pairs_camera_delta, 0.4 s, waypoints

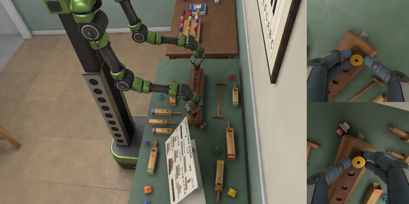R 262 62 1690, 11 65 75, -94 31 -13, 23, tips 0 -21 144, 12 19 145, -12 20 146. L 335 -290 1973, 10 66 75, 93 -33 17, 22, tips 0 20 144, 12 -20 145, -12 -19 146. Base. Camera 1481, -14 -64 -76

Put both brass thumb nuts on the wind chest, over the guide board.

R: position x=-1 y=-3 z=-2 rotation rx=-6.6 ry=-32.2 rz=-39.3 grip=+6 thumb thumb_x=+0 thumb_y=-4 thumb_z=+1 index index_x=+0 index_y=+4 index_z=+1 middle middle_x=+0 middle_y=+3 middle_z=+1 | L: position x=-2 y=-2 z=-2 rotation rx=-6.2 ry=-32.2 rz=-39.8 grip=+5 thumb thumb_x=+0 thumb_y=+3 thumb_z=+1 index index_x=+0 index_y=-1 index_z=+1 middle middle_x=+0 middle_y=-3 middle_z=+1 | base forward=+0 left=+0 turn_left=+0.0
